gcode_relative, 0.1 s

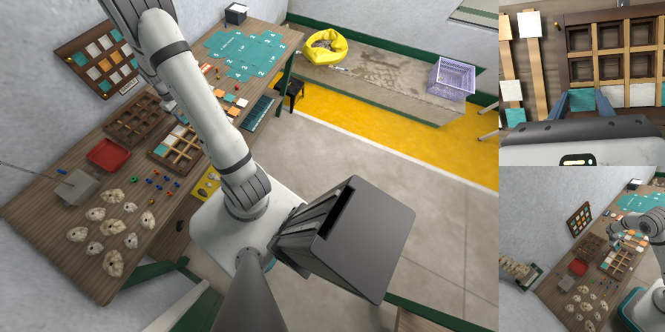R 527 -121 868, -21 -8 -97, -18 98 -4, 49. Base. Camera -38 104 1486, 26 -32 -91, -77 -63 0

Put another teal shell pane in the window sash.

G91 G1 X0.1 Y0.0 Z-1.7 A0.0 B0.0 C0.0 S43.2
